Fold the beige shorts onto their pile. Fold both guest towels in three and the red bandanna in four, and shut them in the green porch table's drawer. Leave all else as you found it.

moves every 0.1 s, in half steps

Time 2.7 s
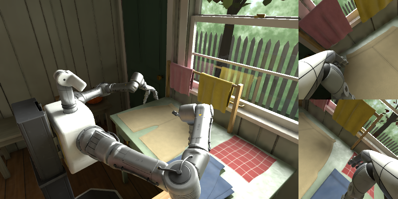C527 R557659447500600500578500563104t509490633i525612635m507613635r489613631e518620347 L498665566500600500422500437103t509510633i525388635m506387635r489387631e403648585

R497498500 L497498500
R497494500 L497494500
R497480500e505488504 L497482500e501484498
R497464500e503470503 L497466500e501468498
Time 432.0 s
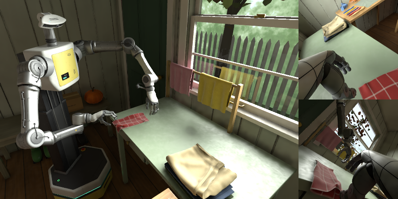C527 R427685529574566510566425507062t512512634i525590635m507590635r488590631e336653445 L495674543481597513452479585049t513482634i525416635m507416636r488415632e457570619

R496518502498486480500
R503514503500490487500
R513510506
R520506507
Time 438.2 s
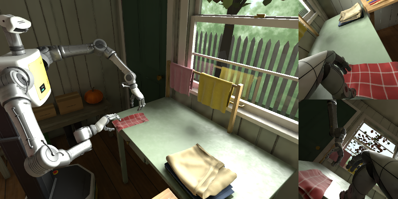C527 R436677507563559551546419536065t512511634i525591635m507591635r488592631e383640392 L467674557477597502418479553049t513482634i525416635m507416636r488415632e401570608

B486433567
B487435565
B488440561
B488445556
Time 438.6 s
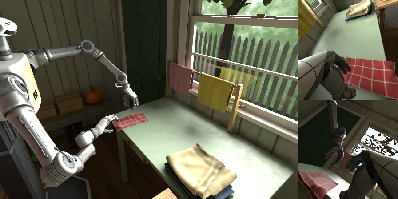C527 R434677504552558562538419544065t512511634i525591635m507591635r488592631e404640381 L455674559477597498409479536049t513482634i525416635m507416636r488415632e380570596

B489450550
B490456543
B491464536
B493472529
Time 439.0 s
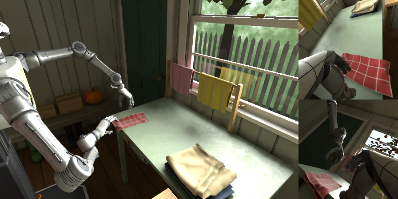C527 R433677502544558568532419549065t512511634i525591635m507591635r488592631e420640376 L447674559477597495405479525049t513482634i525416635m507416636r488415632e367570586

B495479521
B497487513
hold
hold
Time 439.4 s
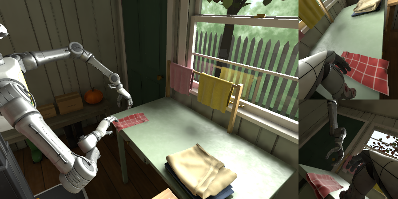C527 R432677501542559570531419550065t512511634i525591635m507591635r488592631e425640375 L445674559478597494405479521049t513482634i525416635m507416636r488415632e363570582

hold
hold
hold
hold
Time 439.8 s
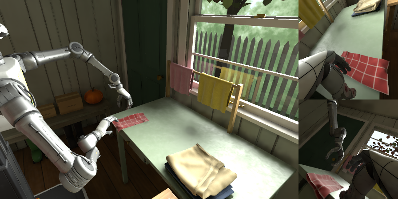C527 R432677502542559569531419550065t512511634i525591635m507591635r488592631e425640375 L444674559478597494405479522049t513482634i525416635m507416636r488415632e363569582

hold
hold
R497504497492494491500
R497510495485488480500
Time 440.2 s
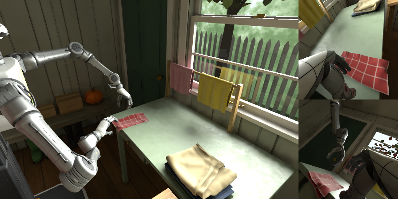C527 R432678501543559568525420554065t512511634i525591635m507591635r488592631e426639375 L444674559478597494405479522049t513482634i525416635m507416636r488415632e363569582

R498514493485486477500
R496520492482486477500
R496522492482486477500
R496522492484486479500
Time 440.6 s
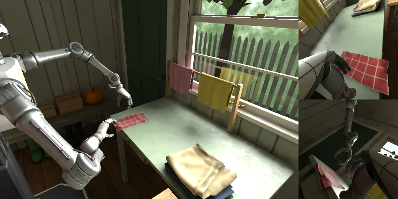C527 R432682499546560566505424565065t512511634i525591635m507591635r488592631e429636374 L445674559478597494405479522049t513482634i525416635m507416636r488415632e363569582

R495524491484486479500
R498526490482486477500
R496528489482484477500
R496528489482484477500e521480509
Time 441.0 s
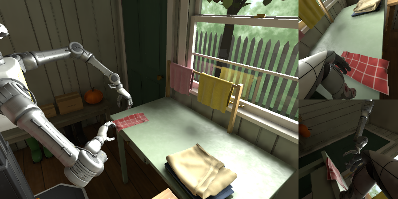C527 R432689497549559564485434573065t512511634i525591635m507591635r488592631e432632374 L445674559478597494405479522049t513482634i525416635m507416636r488415632e363569582

R498528490482486477500e519482511
R498528490481486479500
R496528489481486479500
R498528490484486479500
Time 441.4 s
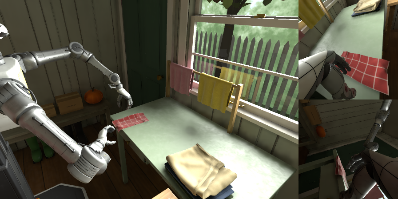C527 R432695495553559561467448579065t512511634i525591635m507591635r488592631e435629376 L445674559478597494405479522049t513482634i525416635m507416636r488415632e363569582

R496526492484486479500
R497526495482486477500t500501500i500499500m500499500r500499500
R501524498488492477500
R503524503495500478500
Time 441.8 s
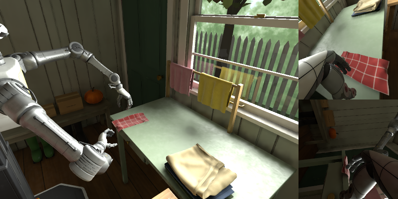C527 R432701494558555560454462580063t512511634i525590635m507591635r488591631e436629378 L445674559478597494405479522049t513482634i525416635m507416636r488415632e363569582

R505524504498502477500
R507524504498502477500
R510526503498502477500
R509526508498502477500
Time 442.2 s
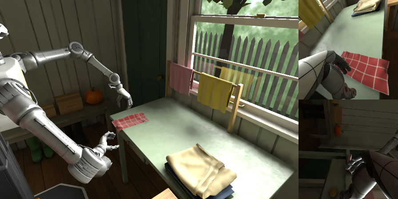C527 R435707495568545558449471581063t512511634i525590635m507591635r488591631e432635380 L445674559478597494405479522049t513482634i525416635m507416636r488415632e363569582

R512526507496502476500t500501500m500499500
R512524507498504477500i500499500r500499500
R512524507498504477500
R512524507498502477500
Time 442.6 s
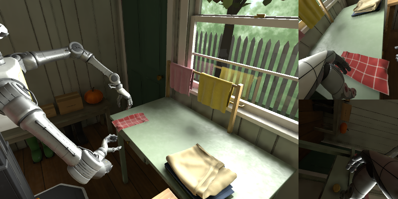C527 R438712497576533556447482583062t512512634i525590635m507590635r488590631e429640384 L445674559478597494405479522049t513482634i525416635m507416636r488415632e363569582

R512522507498502477500
R512522507496502476500
R511520509496502476500t500501500m500499500
R509518505499502476500
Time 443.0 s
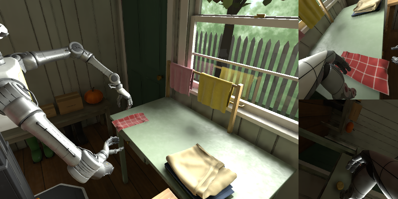C527 R442716498581520555445493583061t512512634i525590635m507589635r488590631e426645388 L445674559478597494405479522049t513482634i525416635m507416636r488415632e363569582

R506514505498502477500
R505512504497502479500
R502506501499502486500
hold
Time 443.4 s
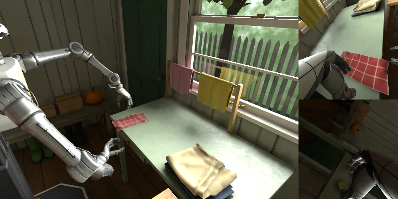C527 R443718499584510554446500584061t512513634i525590635m507589635r488590631e423649392 L445674559478597494405479522049t513482634i525416635m507416636r488415632e363569582

hold
hold
R505500504t500502500i499499500r500498500
R510500506t500507500i499496500m500498500
R515498510t500501500i500499500m500500501
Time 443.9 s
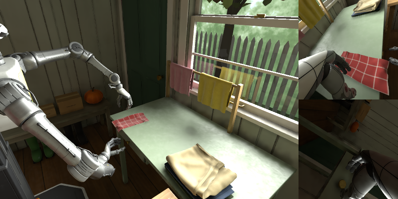C527 R445719500584510554446500584055t513516634i524587635m507588635r488589631e423649393 L445674559478597494405479522049t513482634i525416635m507416636r488415632e363569582

R517498511t500505500i500497500m500498500r500498500
R521498512t500499500i500499500
R521498512
R520498514i500499500m500498500r500499500
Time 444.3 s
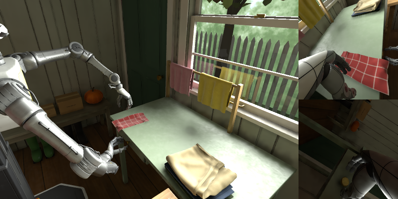C527 R449719503584510554446500584054t513516634i525586635m507587635r488587631e425648396 L445674559478597494405479522049t513482634i525416635m507416636r488415632e363569582

R518498513t500501500r500498500
R515498510t500503500i500498500m500499500
R512498507t500508500i500496500m500499500
Rt500499500i500499500
